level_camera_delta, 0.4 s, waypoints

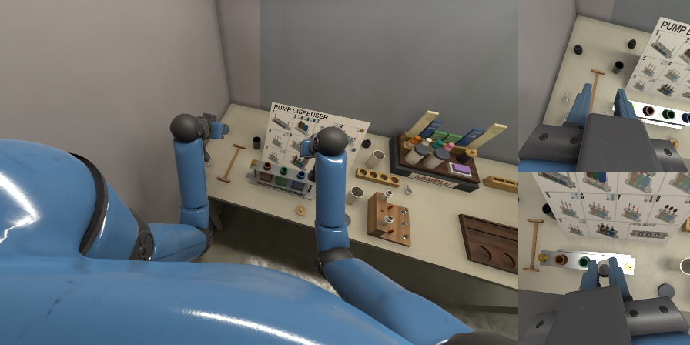R 180 571 434, 1 87 50, 100 1 -5, 19. L -141 531 515, 19 71 68, 96 0 -27, 38. Base. Head 18 58. Camera 1653, 0 85 53, 100 0 0

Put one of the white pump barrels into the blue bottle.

R501569500500500500494 L500500500 B500500500 E499500
